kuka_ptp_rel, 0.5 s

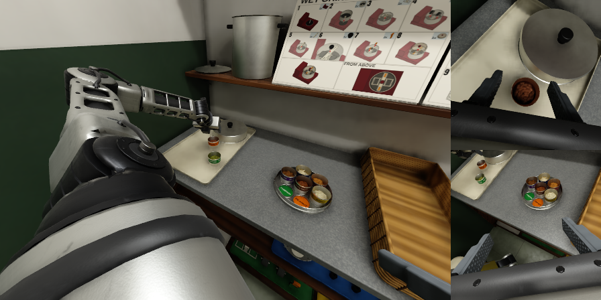R joints 54 31 -36 142 -111 89 25, 331 -16 273, 34 68 -65, 89 -45 -1, 110. L joints 44 100 -68 97 -130 43 72, 388 650 103, 45 49 -75, 73 -68 -1, 72. Torso joints 395. Base. Camera 88 72 481, 44 66 -62, 83 -55 0

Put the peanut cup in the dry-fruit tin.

R: PTP_REL {A1 -0.18, A2 0.05, A3 -0.08, A4 0.06, A5 -0.17, A6 -0.10, A7 -0.07}
L: PTP_REL {A1 5.72, A2 -2.11, A3 -4.88, A4 -0.48, A5 0.50, A6 2.47, A7 -0.11}
SET_torso({t1 0.9})
